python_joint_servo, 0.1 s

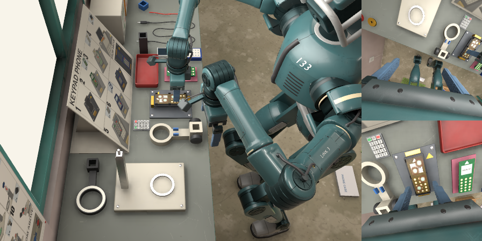R joints 92 35 -97 105 -90 84 -101, 437 -118 72, 0 -1 -100, -16 -99 1, 54. L joints 106 40 -82 111 -72 102 -107, 393 141 237, 0 0 -100, 0 -100 0, 110. Torso joints 351. Base. Camera 619 741 1177, -13 -55 -82, -98 18 3
right.servo_j([1.607, 0.609, -1.696, 1.830, -1.571, 1.467, -1.767])
right.gripper.move(0.054)
left.servo_j([1.846, 0.701, -1.436, 1.930, -1.259, 1.784, -1.864])
left.gripper.move(0.110)
torso.move(0.351)
base.move(0.000, 0.000, 0.000)

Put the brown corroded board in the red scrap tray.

right.servo_j([1.583, 0.589, -1.738, 1.807, -1.605, 1.411, -1.765])
left.servo_j([1.846, 0.702, -1.436, 1.930, -1.258, 1.783, -1.864])
